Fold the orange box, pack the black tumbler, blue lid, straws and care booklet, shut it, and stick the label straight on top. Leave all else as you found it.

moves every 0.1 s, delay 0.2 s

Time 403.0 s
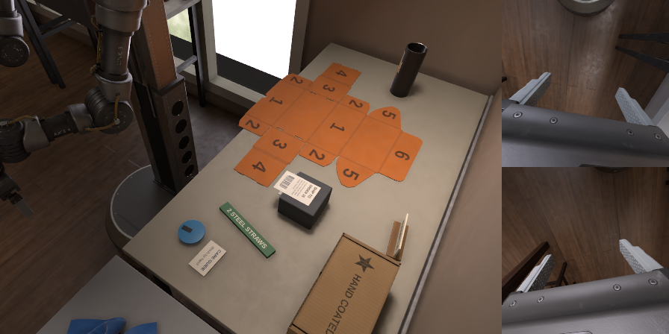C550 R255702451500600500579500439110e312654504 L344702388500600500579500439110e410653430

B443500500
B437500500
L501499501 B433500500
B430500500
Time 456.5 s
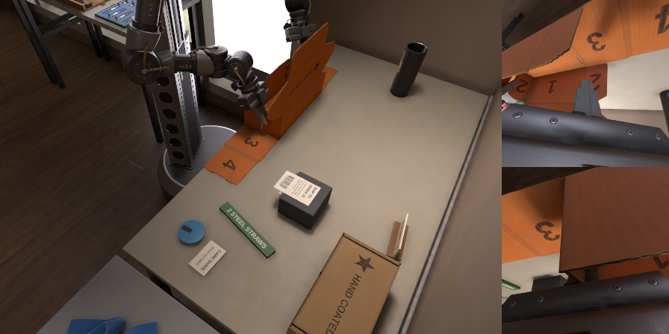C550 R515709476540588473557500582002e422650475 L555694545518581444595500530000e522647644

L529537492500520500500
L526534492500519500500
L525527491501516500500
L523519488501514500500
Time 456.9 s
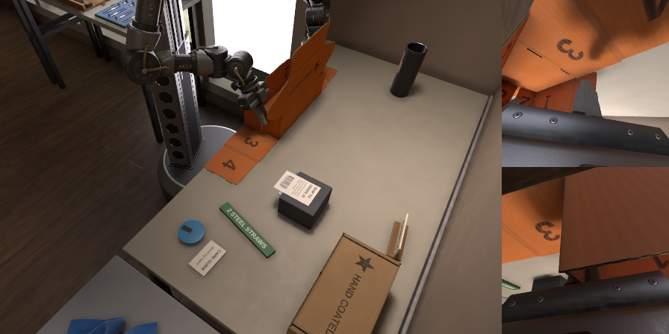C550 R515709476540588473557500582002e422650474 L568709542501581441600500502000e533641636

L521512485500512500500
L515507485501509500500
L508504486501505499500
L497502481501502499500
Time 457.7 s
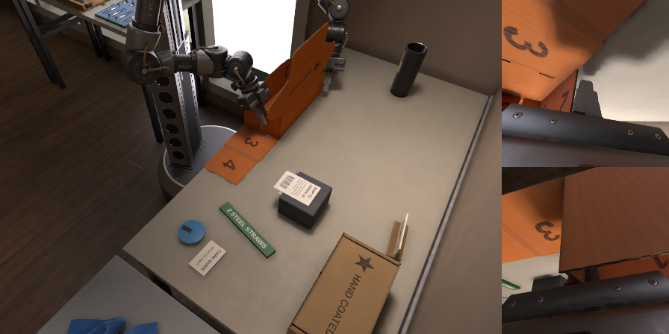C550 R515709476540588473557500582002e422650474 L575717529488581442598499479000e545625601

L484497513500491500500
L480492514500488499500
L477486509500486500500
L476482503501485500500
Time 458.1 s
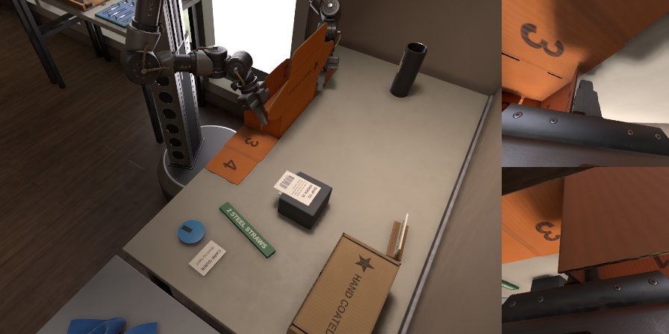C550 R515709476540588474556499583002e421649474 L570716532493581442599500488000e540634613

R499505497 L475480498501484500500
L476478492500484500500
L476478487500484500500
L480479482500485500500e481510497
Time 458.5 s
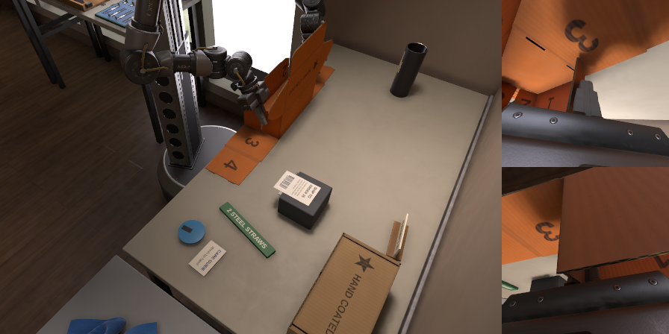C550 R515709476541588474555499583002e421649474 L560709534506582443600500509000e530643628

L483482479500485500500e484508490
L488488475500485500500
L492494473500484500500
L498498472500484501500
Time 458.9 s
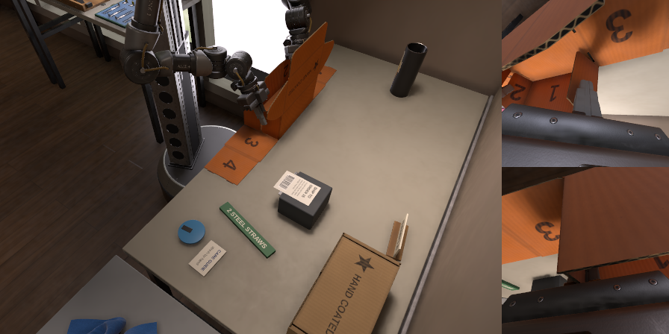C550 R515709476540588474556499583002e421649474 L554703529516583446596499528000e521648628

L504500473500485501500
L509500478500490500500
L511500485
L509500493
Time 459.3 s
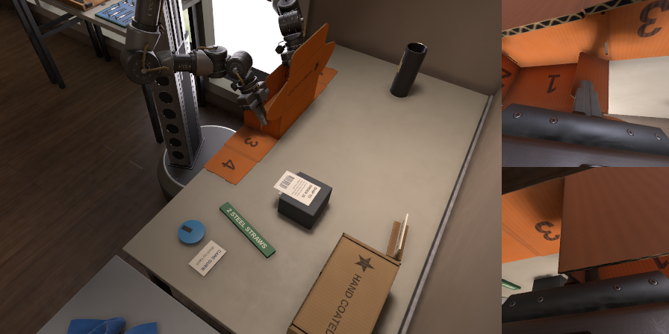C550 R515709476540587473557500582002e421649475 L552701519527583451587500549000e517650619

hold
hold
hold
hold
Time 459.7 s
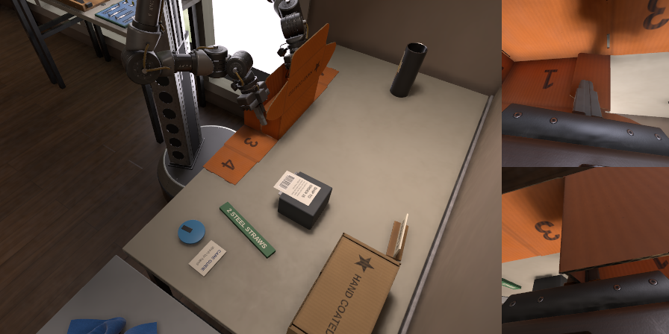C550 R515709476540587472557500582002e422650475 L555701515529583452586500552000e518649615

hold
L502501498
hold
hold
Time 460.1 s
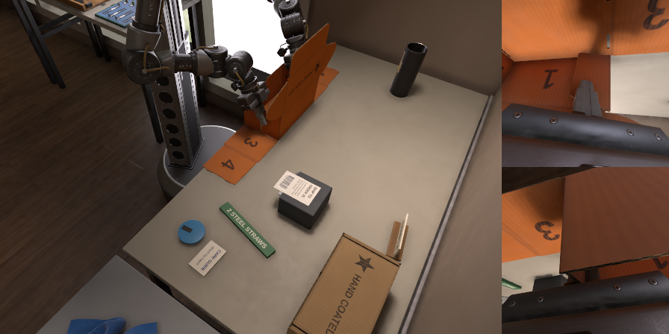C550 R515709476540587472557500582002e422650475 L555701515529583452586500552000e518649615

hold
L494482511500501500500
L488465524499502499500
L482464538499502499500
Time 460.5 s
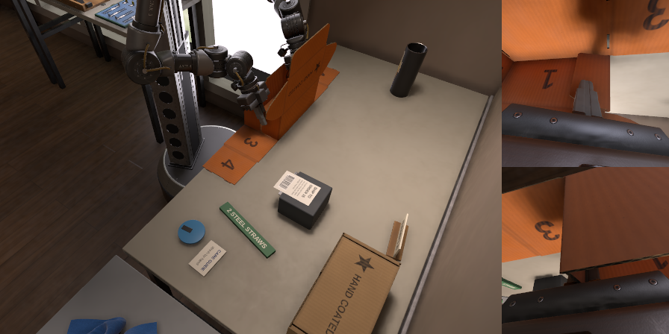C550 R515709476540587472557500582002e422650475 L555701515529583452586500552000e518648615

L479475545
L476488550500501500500e473511542
L474497552e474507548
L473503551e476503551
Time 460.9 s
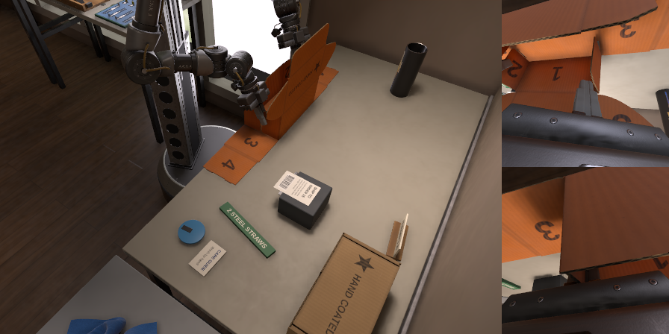C550 R515709476540587473557500582002e422650475 L548688530529582450587500550000e511653626

L476505547
L483512533
L491521519
L498528507
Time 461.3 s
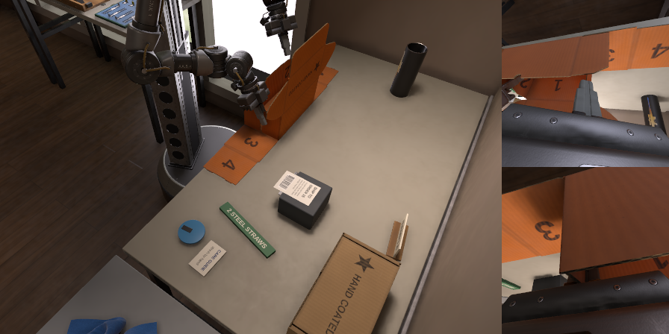C550 R515709476540587473557500582002e422650475 L538688550529582450587500549000e502654646

L503530501
L509521497
L514511495501499500500
L520503490501498501500
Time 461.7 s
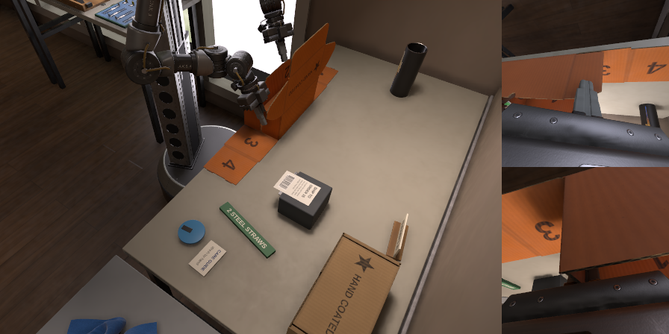C550 R515709476540588473557500582002e422650475 L537699553528582450587500549000e499653654

L523501485503497502500
L522499479504496502500
L518499474504496503500
L511500470504496503500
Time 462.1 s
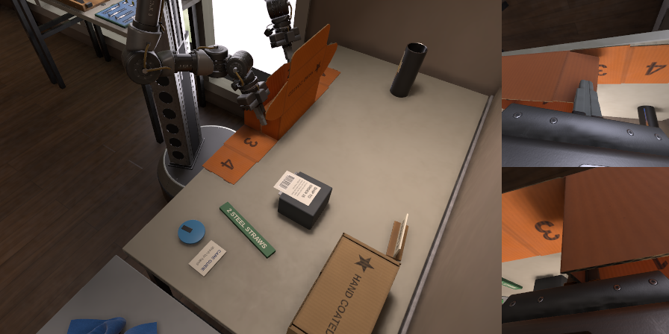C550 R515709476539588472558500582002e422650475 L543701550528583452586500551000e503654648

L506500469504495503500
L499499468504495502500
L493499469504496502500
L487499472504496503500
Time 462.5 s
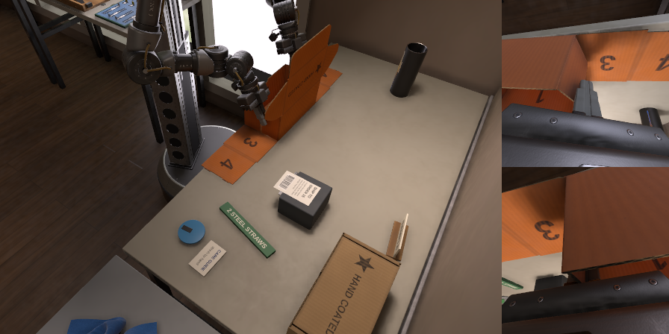C550 R515709476539588472558500581003e422650475 L548701538528587460582500557000e506654633

L481500477504496503500
L477500483503496502500
L476500490501496501500
L480501500
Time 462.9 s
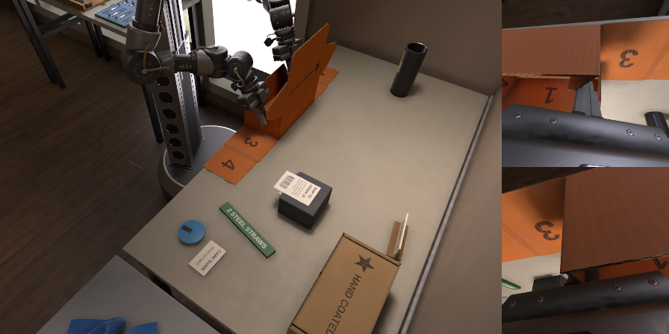C550 R515709476540588473557500582002e422650475 L543701528527590466579500561000e507654621

L485501507
L491501507
hold
L500502502501500500500
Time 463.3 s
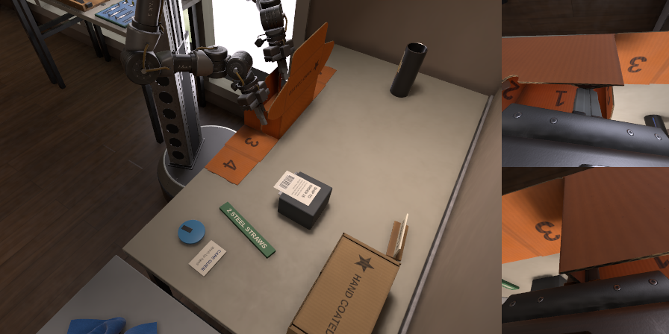C550 R515709476540588473556500583002e421649474 L535700528527590467577500564000e506654621

hold
hold
R499504498 L506488504495500496500
R499503498 L511475507490499491500
L514468509487499489500
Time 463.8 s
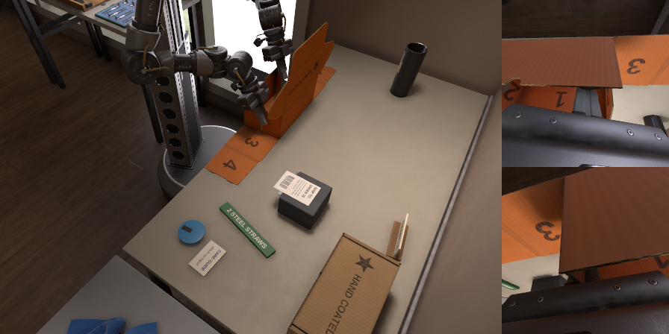C550 R515709476540588473556500583002e421649474 L535700528527591467577500564000e506654622

R500503498 L510471511487499489500e558472533
R498503496499499499500 L503479517488499490500e562465529
R497503494499498499500 L497488525490500492500
R496503492499497499500 L491497530492500494500
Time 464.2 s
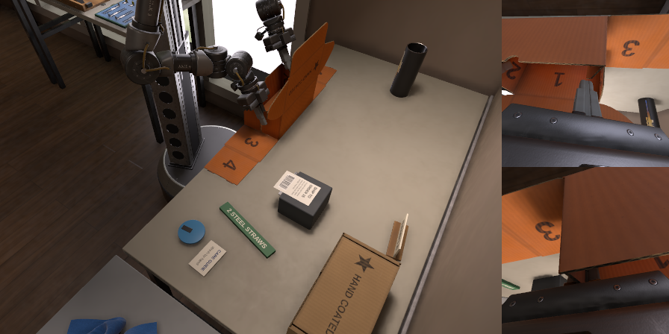C550 R515709476540588473556500583002e421649474 L539690531539580455576500565000e521648634

R496503491499497499500 L488501532493500494500e510491511
R496503491499496499500 L485505532493499494500e487507514
R495503489499496499500 L482510535492499492500e468518523
R494503488499495499500 L479516537491498491500e455522533
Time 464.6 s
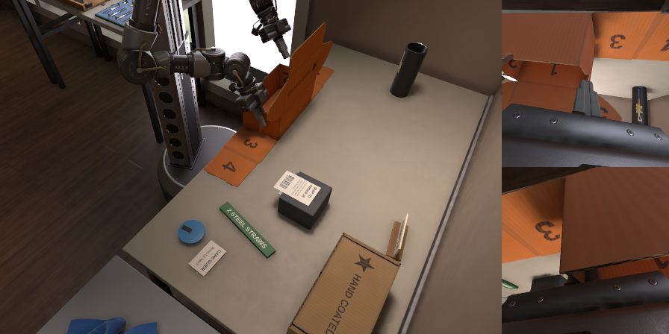C550 R514709474541587474554500584002e419648472 L536686542546570445576501565000e537638641

R493502487499495499500 L479527533491498491500e454520532
R493503488499495499500 L480536525492499492500e456516527
R495503489500496499500 L484543517492500493500e461513517
R496503490500496499500 L487548514492501493500e466513507
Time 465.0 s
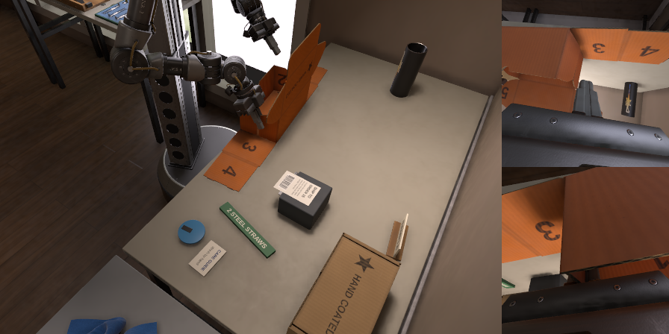C550 R512709471542587476549500587002e415644468 L529693556554557438575500566000e523645652

R497503493 L495549511491501492500e472512495
R499503495 L502547508490501491500
R500504497 L508543504490500491500e464515480
L511539502491500491500e456517474
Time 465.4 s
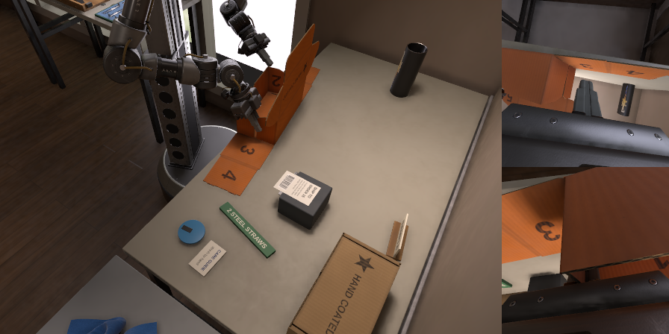C550 R510709468543588479545499589002e413641464 L524708562558546433576500566000e509650656

R500505498 L509531502493500493500e460514473
L505518502
L502506501
hold
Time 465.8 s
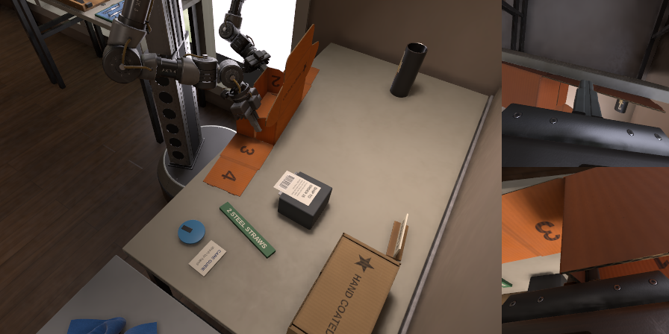C550 R510709468543588479545500590002e413641464 L527726564563527427576500565000e493656646

hold
hold
hold
L500500500
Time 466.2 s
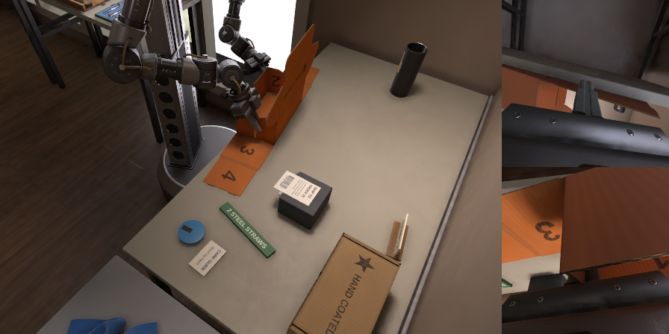C550 R510709468543588479545500590002e413641464 L528728564563526427576500565000e491657644

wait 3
L511501490
L523502482500501500500
L530503476
L528504479500501500500
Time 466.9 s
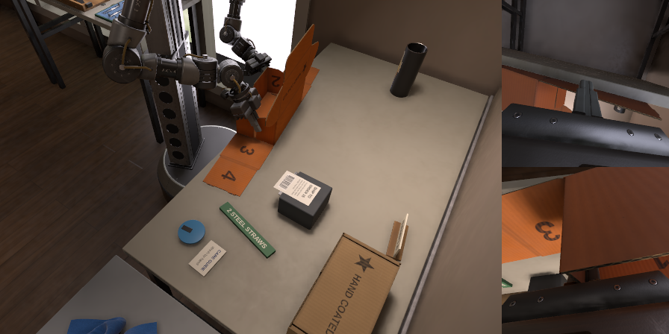C550 R510709468543588479545500589002e413641464 L530728563563526427576500565000e492657644

L520502482
L513500489
L506495494
L503489498
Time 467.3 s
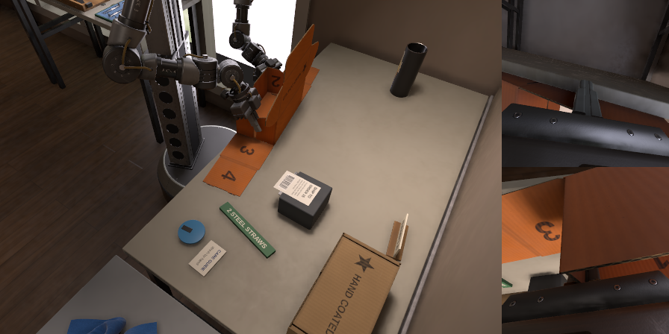C550 R510709468543588479545500589002e413641464 L540729555562525426577500564000e496657635

L502481499
L502475498500500501540e522492523
R501505497498500500500 L505470499496499506540e526489526
L509468500492498512540
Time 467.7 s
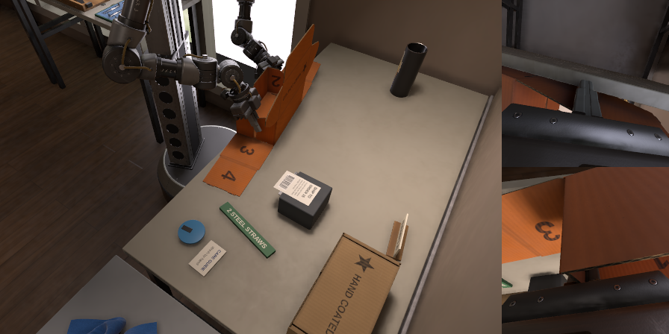C550 R510709468543588479545500589002e413641464 L541725554562526426577500564000e500656639

R501505497497501500500 L511473498489498517540
R502505496497502501500 L512480495487498519540
R503505495495503502500 L512483491487499519540
R504505494497503501500 L515484493488499519540
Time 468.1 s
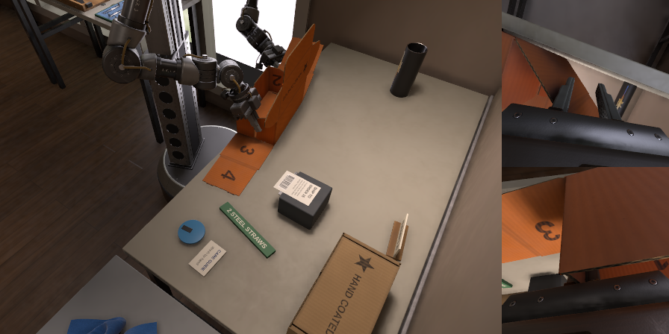C550 R510709468544587478545499589003e412641464 L544712553559528425573520565045e510651649

R504505494498503501500 L515482494488500520540
R504505493498504501500 L515482495488500520529
R504505494498504501500 L513481494489500519500e520487510
R504505494498504501500 L511481491489500519500
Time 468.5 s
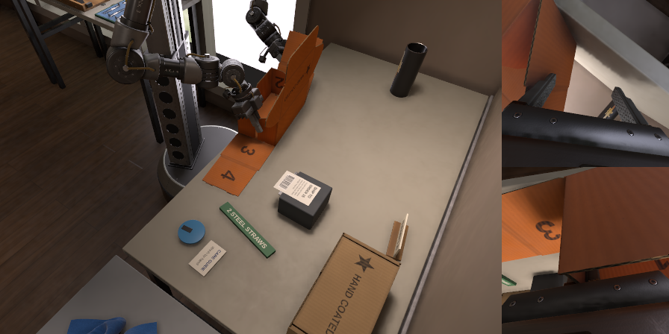C550 R511709467542587476548501588003e414643466 L549706551553530421564546561095e516647654

R504505493497504501500 L505480487490499518500
R504505493497504501500 L498479482491499517500
L490476479491498518500
L486475479490498519500
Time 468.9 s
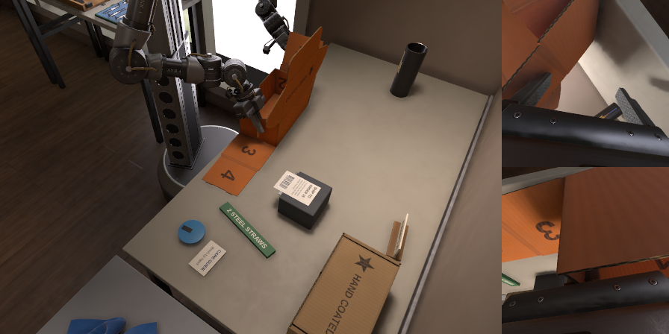C550 R512709467541587474552501586003e416644467 L553698547545531416546572552110e523643658

L489484486493498513500
L496494494
R501505495497502501500
hold
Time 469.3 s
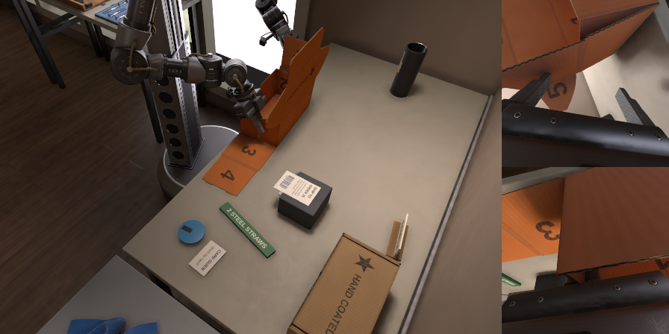C550 R512709466541587473553501585003e416645468 L548690541541531414529585545110e523643657

hold
hold
hold
R501505495497501501500 L492504488503500499500e500504488
L483506476505501499500e497508477
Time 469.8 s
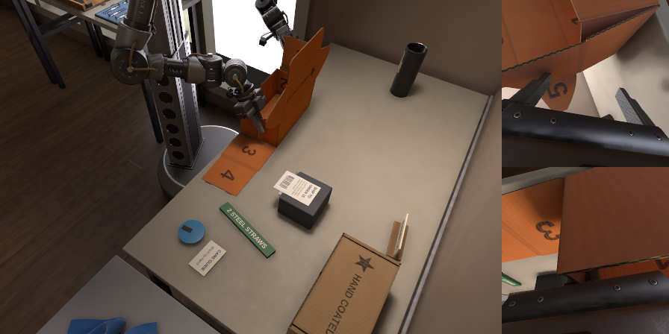C550 R513709466541587473553501585003e416645468 L548690540541531414529585545110e523643657

R501505495497500501500 L479506470507502498500e497509473
L482504473509502498500
L485500473513504498500
R501505495498499501500 L487496471515506498476
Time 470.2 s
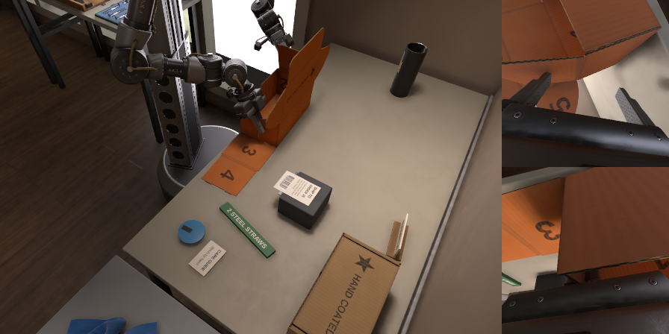C550 R513709466541587473553501585003e416645468 L543691533541535416531582549110e522645650

L492498472518506496500
L496503477520505494500e516495467
R501505495498499501500 L501505483521504492500e515494467
L504506489522502491500e512494468
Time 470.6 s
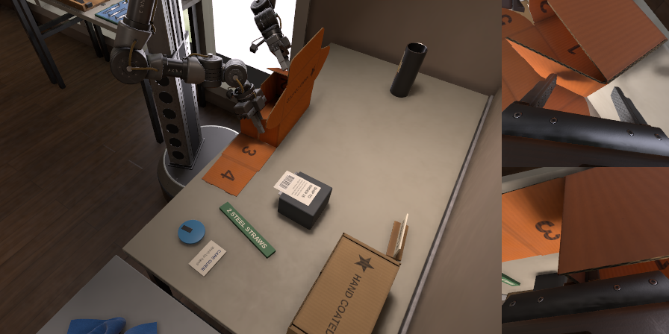C550 R513709466541587474552501585003e416645467 L538691522537551423538567563086e525645640

R500505496 L506506492522501490500e508494467
R500505496498499501500 L506507492522501490495e506494465
L506512494521501492500e502496468
R500505497498499500500 L505517496519501494485
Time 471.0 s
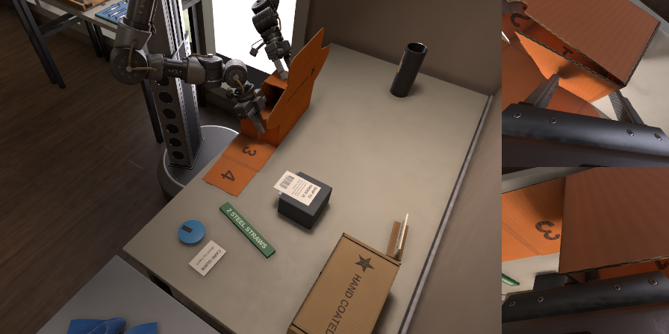C550 R513709466541587474552501586003e416645467 L539693518542565437547544577086e530643626

L506520498518501495500
R501505498499499500500 L505520497517501495469
L508518501516500495500
R501505498499499499500 L506516501514501497500
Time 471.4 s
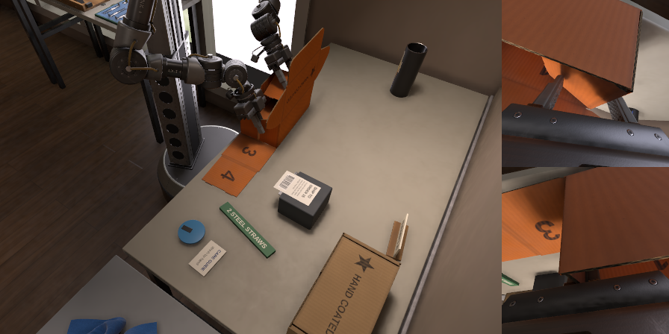C550 R513709466541587474551501586003e416644467 L541699516550576458551514585064e530642615

L506513501512501499500
R502505499500499499500 L509511505511500499500
L512508509511500499497
L513506512510499498469
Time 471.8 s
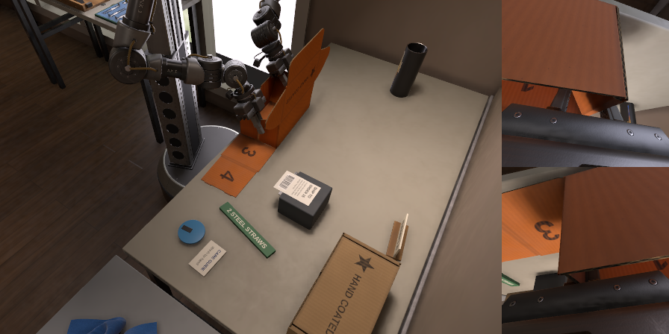C550 R513709465541587474552501586003e416644467 L544704518554580473552494585040e527642608

R501505499500498499500 L510502507505500497500
L510501506501500494500
L510501505501499491500
L510502503502498490500
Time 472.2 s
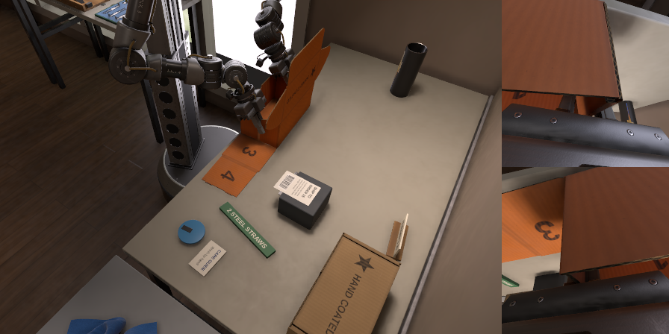C550 R513709466542587475552500586002e416644467 L546704520554581477554488583023e527642607

L508499500501499489500
L508499501500499489500
R500505499
L507501502501498495507
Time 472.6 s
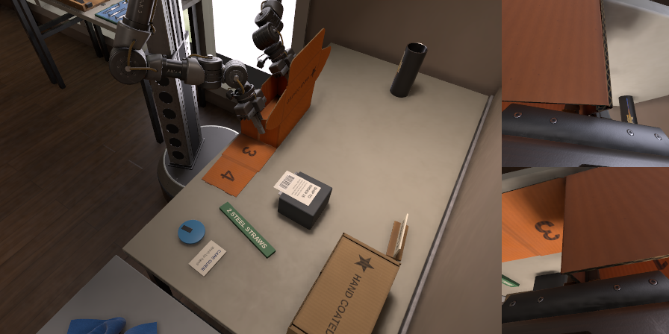C550 R513709466542587475552500586002e416644467 L548704521559577474554487583015e531639607

L507502501499497499500
L506503500496497504500
L505504499494497507500
L504504499494498509500
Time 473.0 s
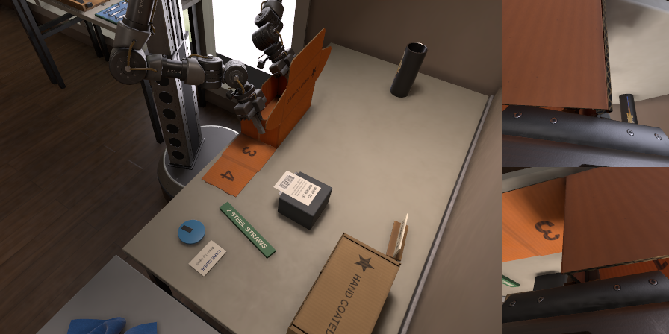C550 R513709465541587475552500585002e416644467 L549704520560575472553489584014e532638607

L504503499496499506510
hold
L501500499499500500490
hold
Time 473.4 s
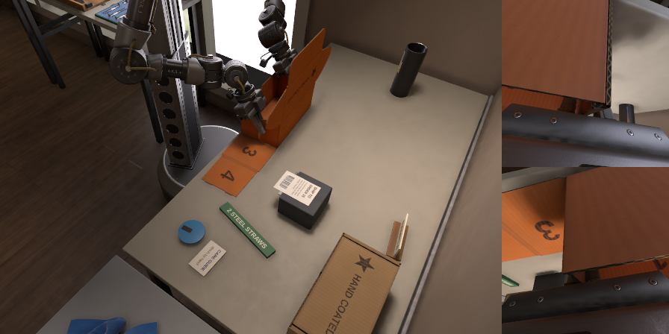C550 R513709466541587475551500586003e416644467 L550705520553579468552499585023e529642612

hold
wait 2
R500500499500500500500 L500500499
hold
hold
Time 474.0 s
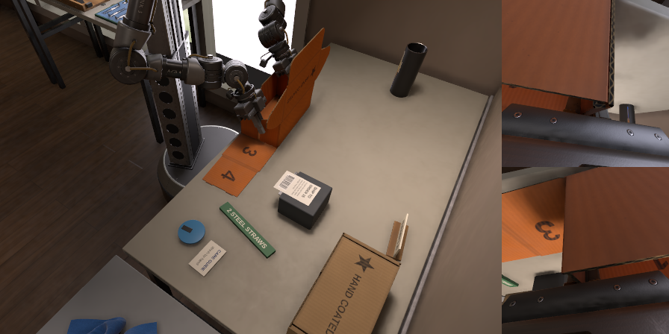C550 R513709466542587475551500586002e416644467 L550705520553579468552500585013e529642612

hold
hold
L500501501
L501506501
L501510501500499500500
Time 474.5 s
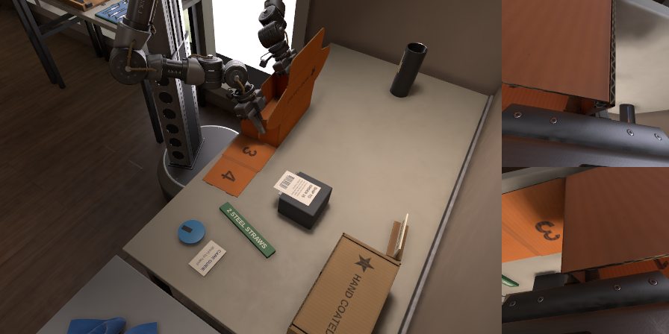C550 R513709466541588475551500586002e416644467 L550705520553579468552500585013e529642612

L501512501
hold
hold
hold
